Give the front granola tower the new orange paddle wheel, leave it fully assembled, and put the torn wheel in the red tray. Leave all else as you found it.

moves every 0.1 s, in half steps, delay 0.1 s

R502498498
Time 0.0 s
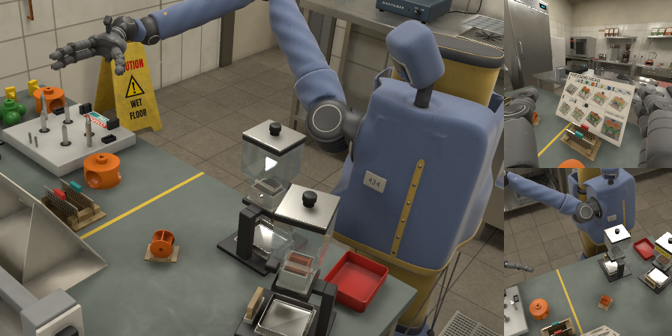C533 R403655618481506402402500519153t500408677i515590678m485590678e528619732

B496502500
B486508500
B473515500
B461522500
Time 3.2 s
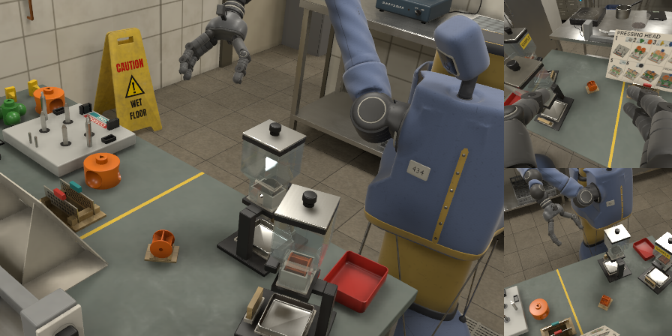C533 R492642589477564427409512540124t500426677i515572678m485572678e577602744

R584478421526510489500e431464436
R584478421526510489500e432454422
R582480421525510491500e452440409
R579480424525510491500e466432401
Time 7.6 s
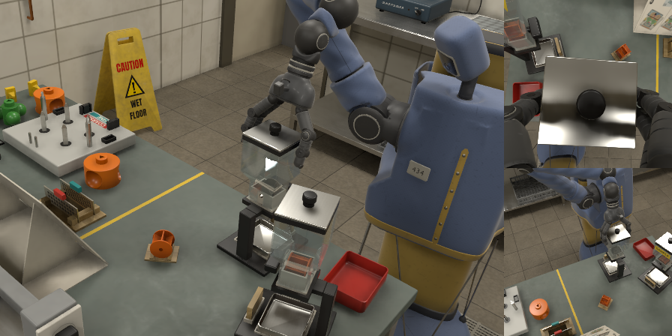C533 R528665542477593473423500564125t500426677i515573678m485573678e531583674

Ri500495500m500495500
Ri500495500m500495500
Ri500495500m500495500
Rt500501500i500495500m500495500
Rt500503500i500499500m500499500
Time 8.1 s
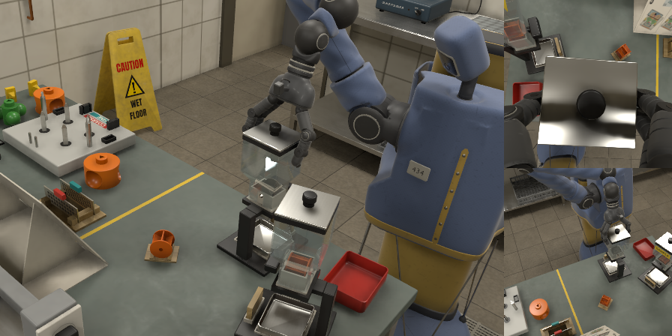C533 R528665542477593473423500564110t500432677i515565678m485565678e531583674

Rt500503500
Rt500504500i500501500
Rt500501500i500496500m500496500
Rt500507501i500491501m500491501
Rt500513501i500486501m500487501
Rt500515501i500487501m500487501
Rt500516500i500487500m500487500
Ri500487500m500487500
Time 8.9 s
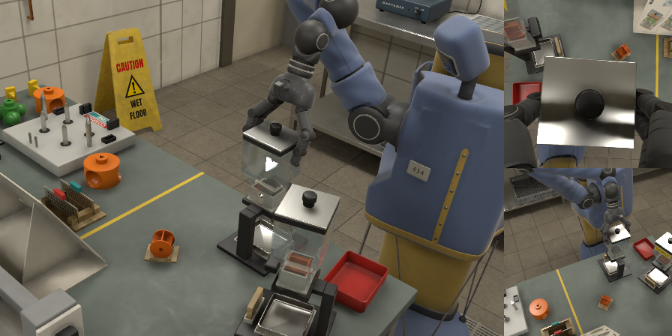C533 R528665542477593473423500564105t500436677i515563678m485563678e531583674

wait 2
R504478499
R504460499
R504446501
R504442501
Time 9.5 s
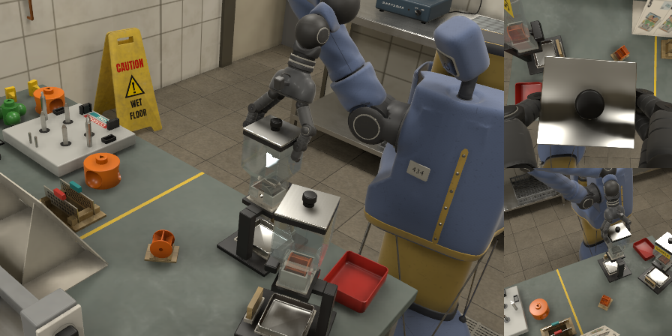C533 R528659542477593473423500564105t500436677i515563678m485563678e534581675

R497444493
R486454478
R464474452e494492456
R446494431e479498435
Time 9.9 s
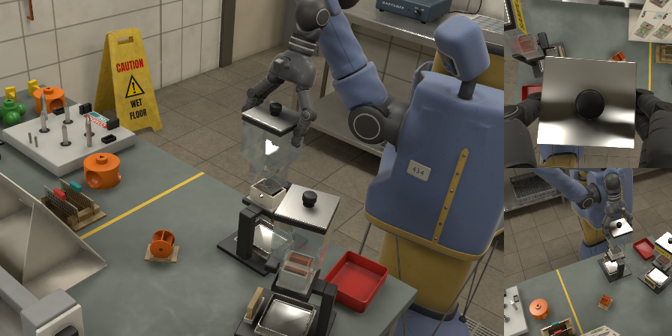C533 R525651537477593473423500564105t500436677i515563678m485563678e537578670

R434518421
R436534423
R444550429
R449564437e451530436
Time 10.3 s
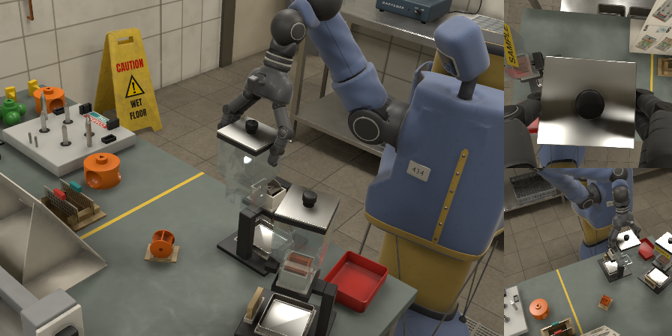C533 R511658520478594474424500564105t500436677i515563678m485563678e532578654

R455578446e425554441
R460588453e419564449
R470598463e414574457
R480600471e426570465
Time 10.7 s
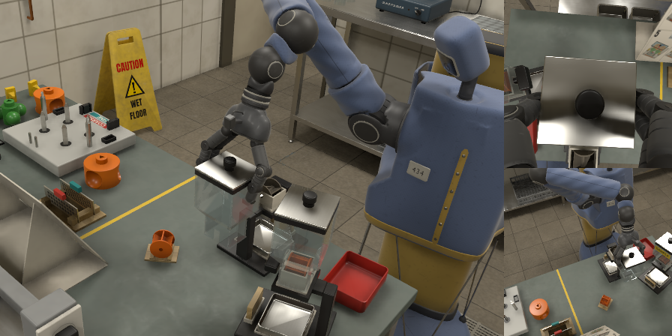C533 R501677510477594474424500565105t500436677i515563678m485563678e517589642

R488602482498498500500e442558475
R496596489e457546480
R501576496e467538486
R504554501
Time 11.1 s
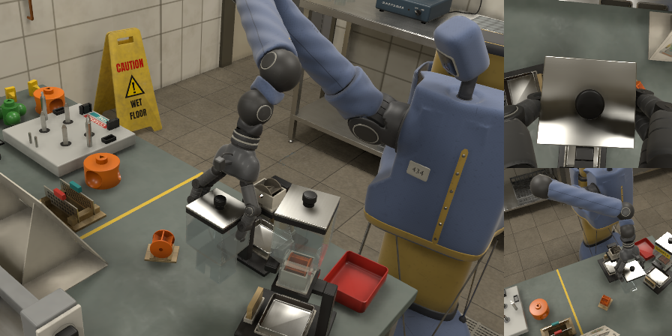C533 R499698507477594473423500564105t500436677i515563678m485563678e508599637

R505534503
R505522503
hold
hold
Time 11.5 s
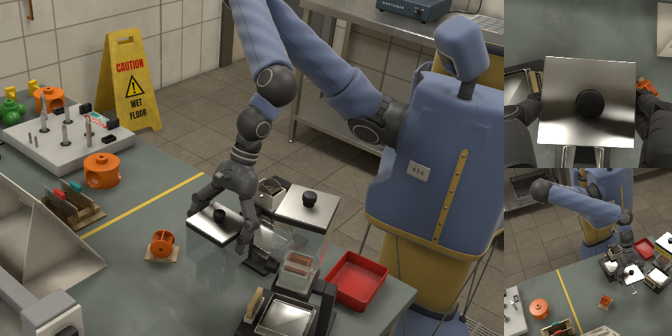C533 R499704507477593473423500564105t500436677i515563678m485563678e507601636

R502498500
hold
Rt500512500i500490500m500490500
Rt500504500i500497500m500497500
Rt500499500i500501500m500501500
R502494500t500498500i500502500m500502500
R504490501t500497500i500503500m500503500
R509476506t500496500i500504500m500504500
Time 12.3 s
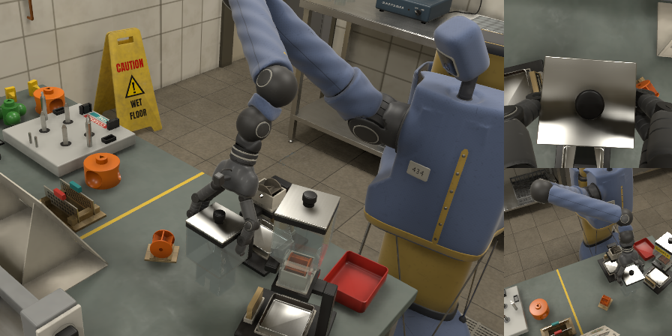C533 R499703507477593473423500564110t500433677i515565678m485565678e507601636

R515458513t500492500i500508500m500508500
R518444519502500500500
R521438522t500496500e512484522
R531440535504500497500e512486530
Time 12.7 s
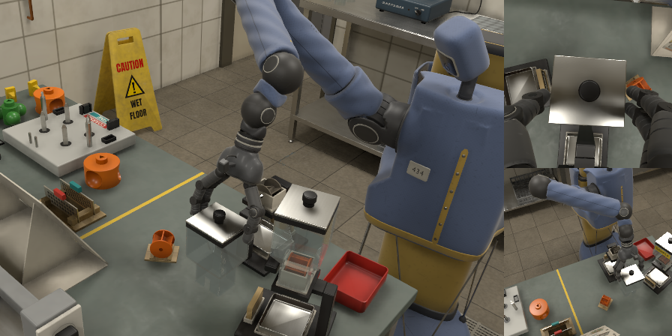C533 R502693510478594473423500564125t500426677i515573678m485572678e510597641

R544444550504500497500e516484542
R555448563502500500500e519486555
R560450570500500502500e516490564
R563454573498500502500e515494568
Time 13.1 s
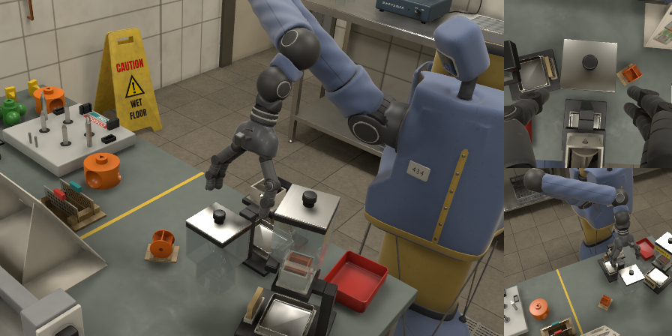C533 R511684521478594474423500564125t500425677i515573678m485573678e513594649

R563458573e515494566
R565464573506500497500e515494556
R563470573511500492500e521490545
R562478569520500486500e539472535
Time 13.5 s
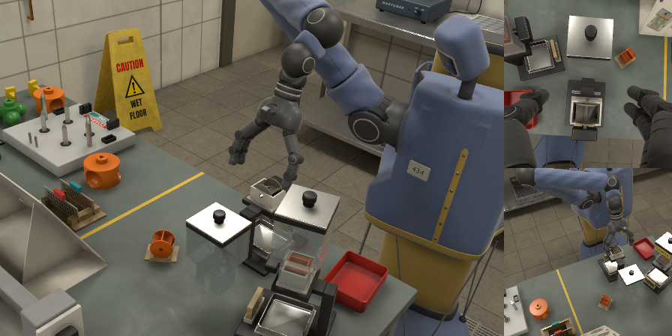C533 R525675538479595475423500564125t500425677i515573678m485573678e518591665

R558488566524500479500e542468518
R547502554528502476500
R534514540528502476500
R521522522523500481500
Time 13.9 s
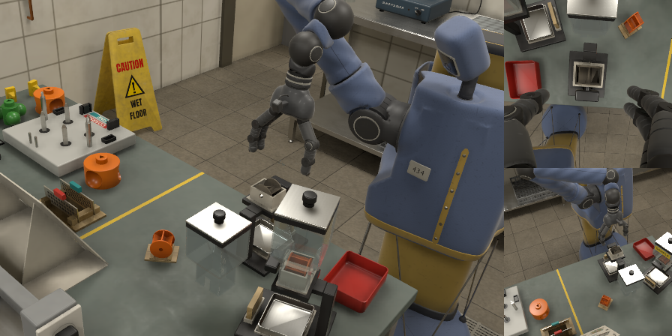C533 R535676550493599492423500564125t500425677i515573678m485573678e524586666

R512520510518500486500
R507512505511500492500
R504502501
hold
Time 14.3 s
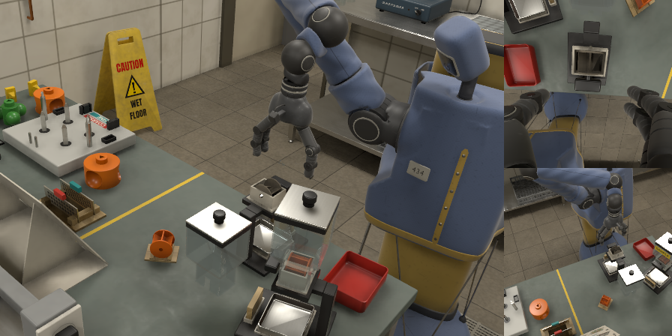C533 R536679552500600500423500564125t500425677i515573678m485573678e524585662

hold
hold
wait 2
R502500502
hold
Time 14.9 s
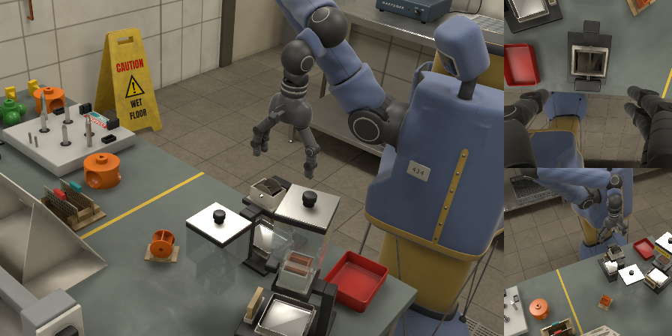C533 R536679551500600500423500564125t500425677i515573678m485573678e524585662

hold
hold
R504514497t500509500i500492500m500492500
R503532495t500513500i500488500m500488500
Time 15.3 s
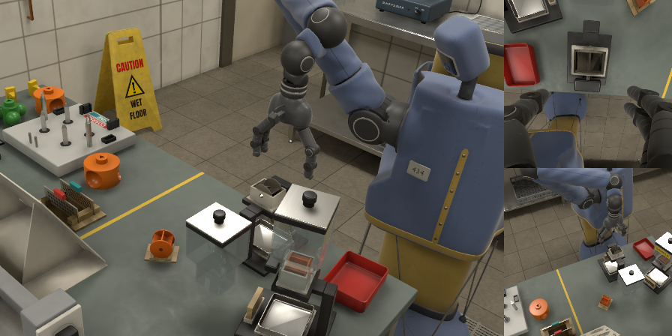C533 R536680551500600500423500564122t500427677i515571678m485571678e524586661

R503542495500502500500i500488500m500488500
R504542497t500506500i500488500m500488500e471526496
R504538501t500503500i500488500m500488500e471526497
R504532501t500504500i500488500m500488500
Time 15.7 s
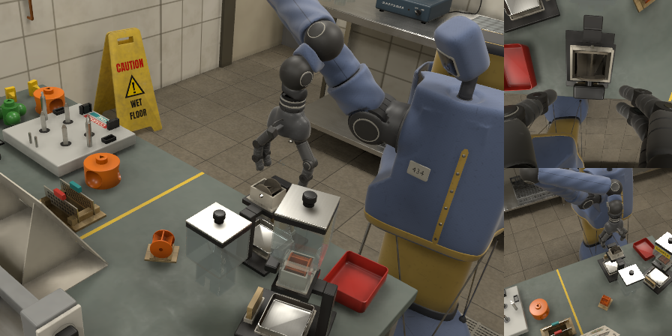C533 R536690551500600501424500565095t500438677i515556678m485555678e519590659

R504524499t500507500i500495500m500495500
R504518501t500509500i500495500m500495500
R502508502t500509500i500496500m500496500
Rt500499500i500498500m500498500
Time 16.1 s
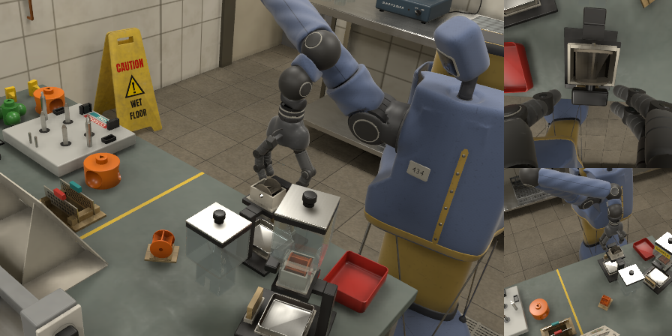C533 R537694551500600501424500565081t500446677i515549678m485549678e517591658

Rt500502500i500494500m500494500
Rt500503500i500499500m500499500
hold
Rt500501500i500501500m500501500
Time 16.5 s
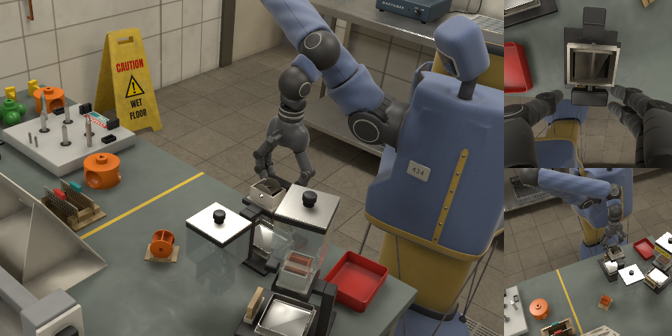C533 R536694551500600500424500565073t500450677i515546678m485545678e517591658

Rt500506499i500493499m500493499
Rt500505500i500495500m500495500
Rt500505500i500495500m500495500
Rt500505500i500496500m500495500
Rt500505500i500495500m500495500
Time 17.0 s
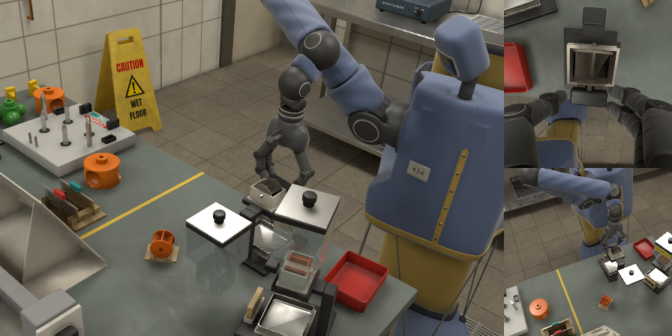C533 R536694551500600500424500565063t500456677i515541678m485540678e517591658

Rt500505500i500495500m500495500
Rt500501500i500500501m500501500
Rt500509498i500493499m500493499
Rt500519496i500486497m500486497
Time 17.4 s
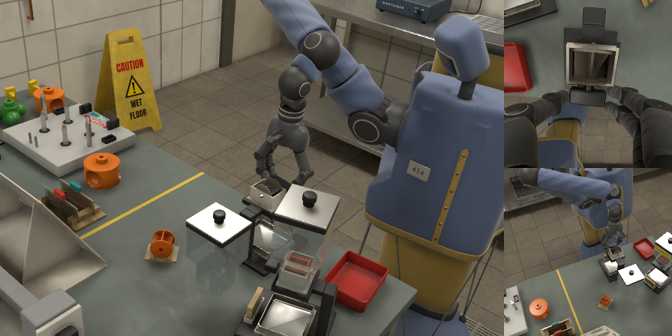C533 R536694551500600500424500565058t500458677i515539679m485538678e517591658

Rt500525493i500480495m500480495
hold
Rt500525493i500479495m500479495
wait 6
R510496510
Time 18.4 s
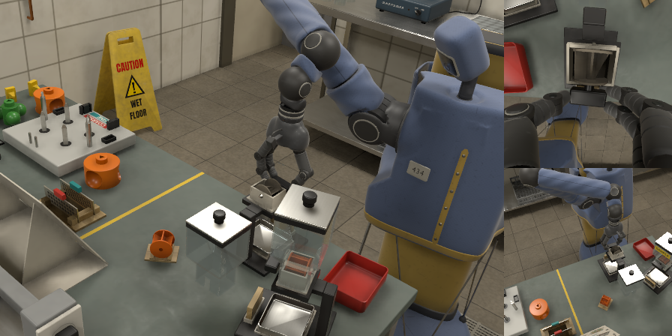C533 R536694551500600500424500565054t500461676i515538678m485537678e517591658

R520496521
R531496533
R538496539
R541496543e493514538
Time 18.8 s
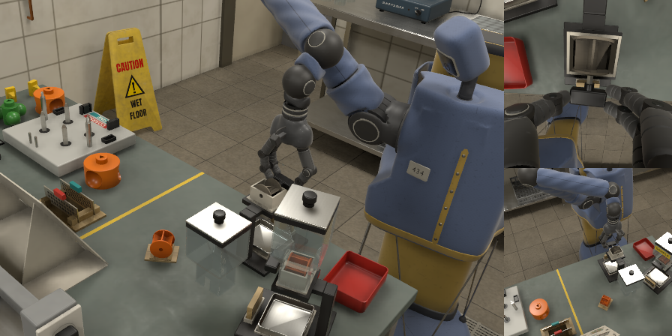C533 R541694556500600500424500565054t500461676i515538678m485537678e518592664

R539496545498502500500e492518544
R522488551493506505500e496522562
R502478555486512513500e500528584
R478470557481518518500e501538598
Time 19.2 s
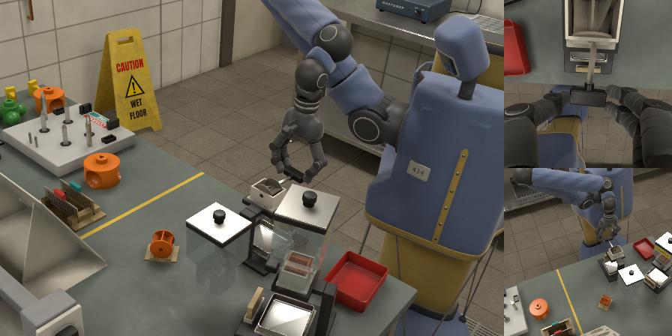C533 R546693565497600496426500567054t500461676i515538678m485537678e518595677

R458468557479522520500e501544598
R437474551482526522500e494550587
R422486541482528522500e493550571
R413508525485528519500e507528556
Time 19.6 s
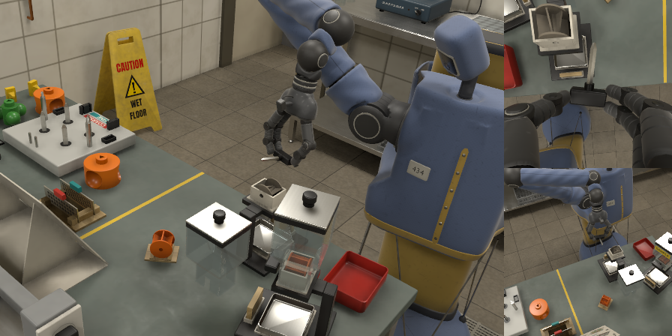C533 R535688576481597483438502579054t500461676i515538678m485537678e517605696

R409530512489530514500e524500540
R416556498493530505500e532478516
R429576491495530497500e523470492
R445588488500530490500e490488469
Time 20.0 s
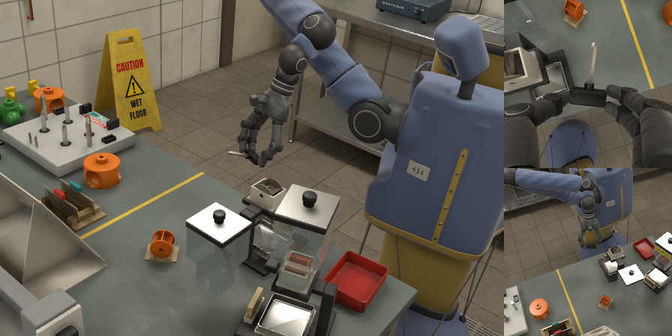C533 R516696578472594481456505590054t500461676i515538678m485537678e522602699

R457594490503530483500e458516453
R469596490508528478500e445528447
R480588494512526475500
R491578496513522475500
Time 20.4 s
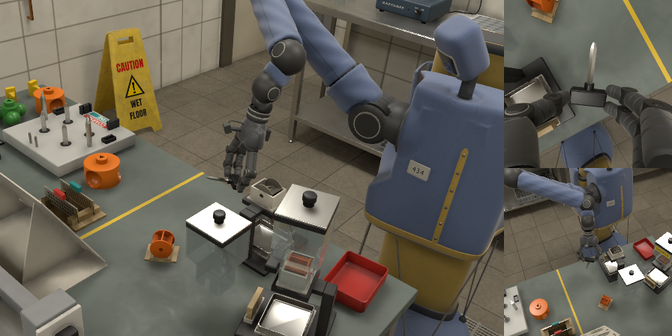C533 R508717576483598491477505597054t500461676i515538678m485537678e513605687

R495566497514520477500
R498556498511516482500
R500544500508512486500
R502532500505506493500
